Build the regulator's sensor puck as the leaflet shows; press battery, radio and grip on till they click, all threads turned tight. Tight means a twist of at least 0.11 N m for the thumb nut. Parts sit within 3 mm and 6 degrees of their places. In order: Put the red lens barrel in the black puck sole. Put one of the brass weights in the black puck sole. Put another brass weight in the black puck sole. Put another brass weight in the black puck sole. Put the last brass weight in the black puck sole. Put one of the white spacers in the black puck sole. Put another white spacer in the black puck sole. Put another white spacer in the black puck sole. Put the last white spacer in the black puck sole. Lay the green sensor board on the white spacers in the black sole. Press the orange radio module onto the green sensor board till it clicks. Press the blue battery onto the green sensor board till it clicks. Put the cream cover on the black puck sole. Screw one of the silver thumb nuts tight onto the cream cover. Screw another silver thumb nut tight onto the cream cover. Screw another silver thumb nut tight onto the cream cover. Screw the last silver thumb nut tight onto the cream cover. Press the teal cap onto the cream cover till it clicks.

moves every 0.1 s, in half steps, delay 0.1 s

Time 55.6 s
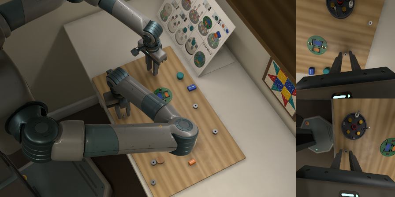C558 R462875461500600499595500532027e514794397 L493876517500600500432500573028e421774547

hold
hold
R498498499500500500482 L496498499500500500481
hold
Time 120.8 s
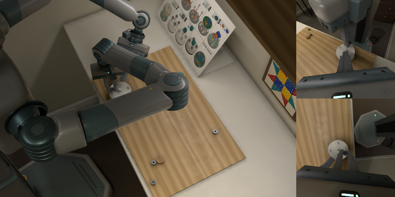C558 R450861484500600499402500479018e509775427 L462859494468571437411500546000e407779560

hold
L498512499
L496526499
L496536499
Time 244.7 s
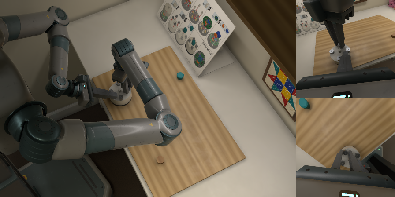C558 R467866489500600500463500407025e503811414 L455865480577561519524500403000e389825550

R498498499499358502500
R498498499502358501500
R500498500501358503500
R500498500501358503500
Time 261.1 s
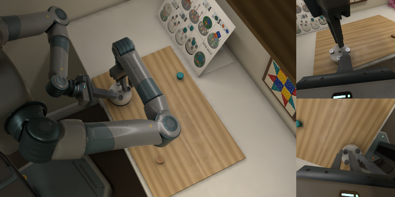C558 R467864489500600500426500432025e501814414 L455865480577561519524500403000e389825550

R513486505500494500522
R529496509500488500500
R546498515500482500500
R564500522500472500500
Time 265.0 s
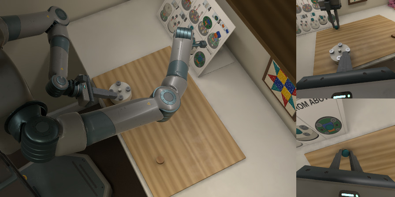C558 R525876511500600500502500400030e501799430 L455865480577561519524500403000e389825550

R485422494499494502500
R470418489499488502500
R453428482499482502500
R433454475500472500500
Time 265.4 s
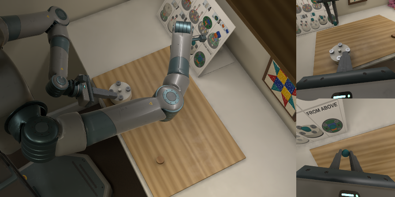C558 R523865511500600500504500400030e504794427 L455865480577561519524500403000e389825550

R416476468500466500500
R403492464500460500500
R391498459499456502500
R386498457499454502500
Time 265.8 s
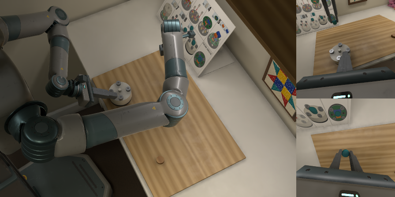C558 R511859506501600500521500402030e508793421 L455865480577561519524500403000e389825550

R383500458499454502500
R381500458499454502500
R381500458499454502500
R381500458497452501500
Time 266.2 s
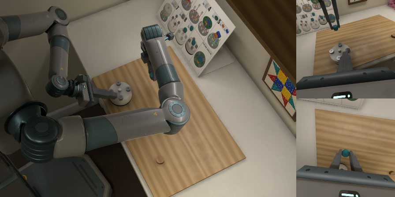C558 R492859499501600501546500411030e509796416 L455865480577561519524500403000e389825550

R383500458497452501500
R389500461497454501500
R398498464499460502500
R414498468499466502500
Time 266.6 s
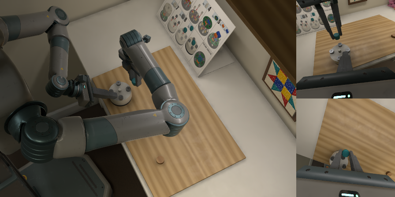C558 R473859493501600500568500427030e508798416 L455865480577561519524500403000e389825550

R429498473499472502500
R448498480499480502500
R464500489499486502500
hold
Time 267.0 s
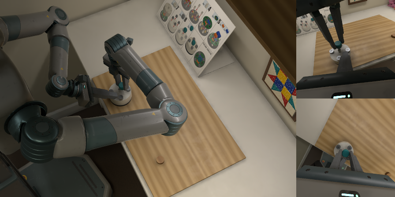C558 R461859488500600500580500440030e507800418 L455865480577561519524500403000e389825550

R491500496
hold
hold
hold
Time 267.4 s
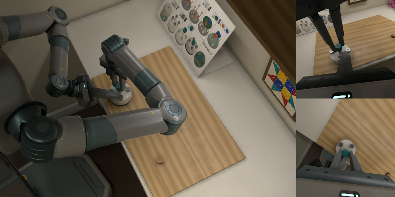C558 R458859487500600500582500442030e506800418 L455865480577561519524500403000e389825550

L494498498
L490488498
L484478498499496502500
L477468498499492502500
L473470498499484502500e517512477
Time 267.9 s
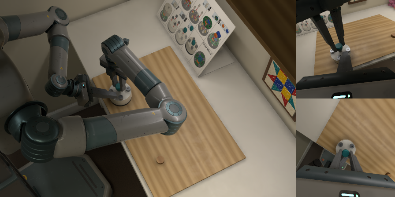C558 R458859487500600500582500442030e506800418 L454864480577561519524500403000e390825550

L472474496499480502500e508536462
L474480497499478502500e464584442
L474484495499478502540e413630418
L475488499499480502540e373654395
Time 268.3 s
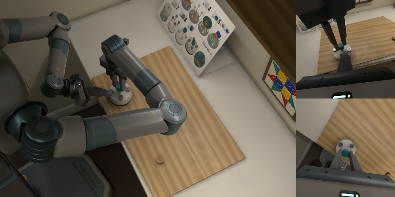C558 R458859487500600500582500442030e506800418 L450859479574562525533499406000e390831545

L474492507499482502540e361646382
L474496512501482503520e378618386
L478498513502482501500e403586395
L480496508502484501500e427564404
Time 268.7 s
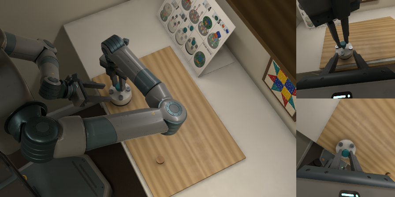C558 R458859487500600500582500442030e506800418 L446858480569565532543499410060e371854527

L481496506502484501500e438552409
L472494507500478500500e430556380
L459494512499468502500e420556348
L451496516499466502500e424546348
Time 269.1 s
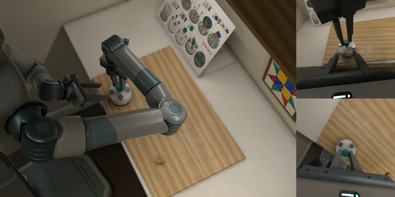C558 R458859487500600500582500442030e506800418 L442857481565565538551500414060e359864510

L454498515499468504500e442528376
L468498512499478502500e464514425
L483500506
L492500504
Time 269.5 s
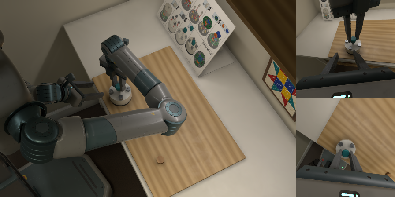C558 R458859487500600500582500442030e506800418 L435857483556567548565499424060e349870488

hold
hold
R500500500
R501502503
R501508503
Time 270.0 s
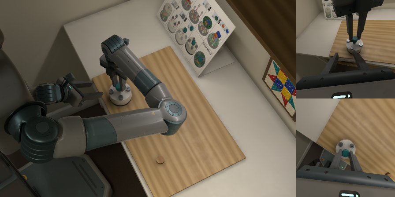C558 R458859487500600500582500442030e506800418 L435857484555567549567500425060e348870487

R499514502
R498516499
R498516499
R498514499
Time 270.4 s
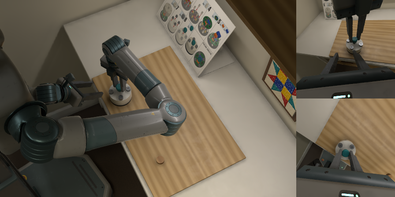C558 R459861488500600500582500442030e506801418 L435857484555567549567500425060e348870487

R498516499
R500516500
R498522499
R498524499
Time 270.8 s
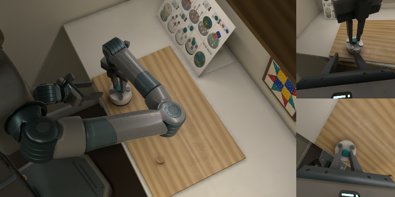C558 R459864487500600500582500442030e506803418 L435857484555567549567500425060e348870487

R498530499
R500532500
R500526500
R500510500
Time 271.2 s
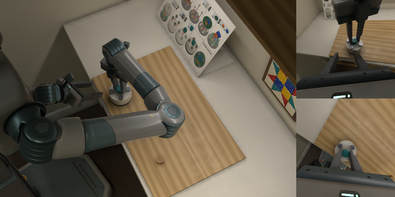C558 R459864487500600500582500442031e505803417 L434857483556567549567500425060e348870487

R498494499
R498488499
R498484499
R498484499
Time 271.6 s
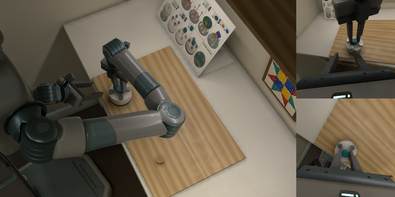C558 R459865488500600500582500442030e505803417 L435857484555567549567500426060e348870487

hold
hold
hold
hold
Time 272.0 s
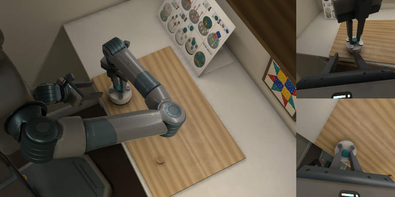C558 R459863488500600500582500442030e506802418 L435857484555567549567500425060e348870487

R498506499
R498514499500500500510
R496514499500500500508
hold
R498496499
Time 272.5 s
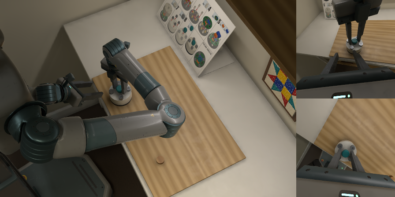C558 R459865488500600500582500442038e505803417 L435857484555567549567500425060e348870487

R498482499
R498460499
R499440497 L498498499
R504418491e517448506
